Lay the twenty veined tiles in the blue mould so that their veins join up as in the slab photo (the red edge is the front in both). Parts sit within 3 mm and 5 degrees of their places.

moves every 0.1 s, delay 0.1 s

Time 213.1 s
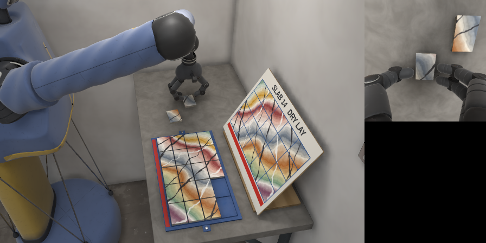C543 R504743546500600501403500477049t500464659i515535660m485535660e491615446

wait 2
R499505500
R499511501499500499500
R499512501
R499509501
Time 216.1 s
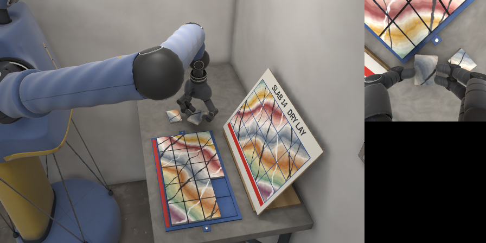C543 R513738504500600501423500563041t500468659i515531660m485531660e483618408

R513498437499540501500e475494455
R514497437499540501500e476503454
R513499437499540500500e477513453
R513499436499540500500e476515455
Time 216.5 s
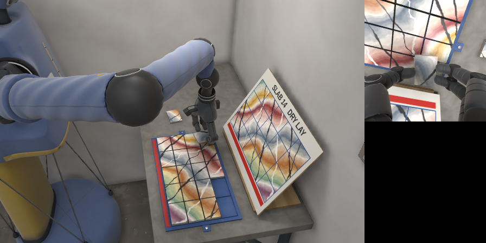C543 R518738476500600501473499596041t500468659i515531660m485531660e472618387

R513499436499540500500e475515457
R513498436499541500500e475515461
R512497441499540500500e477515466
R510498446499540500500e479512472
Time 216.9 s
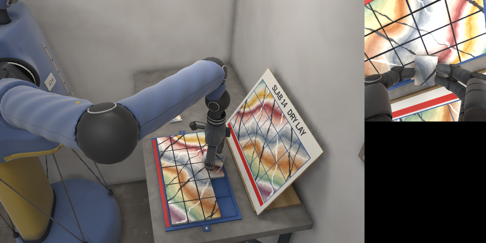C543 R524738447500600501534499594041t500468659i515531660m485531660e460624367

R509499455499540500500e482498483
R507499467499539500500e488497490
R504501480499538500500e494505492
R502506490499535500500e499510495
